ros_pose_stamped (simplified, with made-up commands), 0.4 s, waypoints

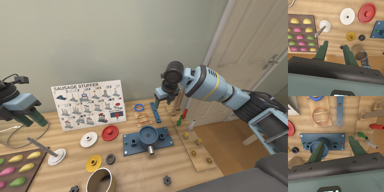R 528 -197 982, 15 4 -99, 21 -98 -1, 69. L 463 329 1059, 0 0 -100, -19 -98 0, 44. Base. Head -12 40. Camera 179 -18 1360, 75 -16 -64, -21 -98 0
right_pose: {position: {x: 0.5281, y: -0.1971, z: 0.9824}, orientation: {x: -0.991, y: -0.103, z: -0.079, w: 0.011}}
right_gripper: {position: 0.0691}
left_pose: {position: {x: 0.4631, y: 0.3291, z: 1.0593}, orientation: {x: -0.995, y: 0.097, z: -0.001, w: 0.001}}
left_gripper: {position: 0.0440}
base: {forward: 0.0000, left: 0.0000, turn_left: 0.000}
head: {pan: -0.208, tilt: 0.697}

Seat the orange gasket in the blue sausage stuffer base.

right_pose: {position: {x: 0.5729, y: -0.1447, z: 0.8992}, orientation: {x: -0.992, y: -0.124, z: -0.035, w: 0.004}}
right_gripper: {position: 0.0487}
left_pose: {position: {x: 0.4631, y: 0.4016, z: 1.0097}, orientation: {x: -0.993, y: 0.121, z: 0.000, w: 0.000}}
base: {forward: -0.0002, left: 0.0002, turn_left: 0.000}
head: {pan: -0.210, tilt: 0.696}
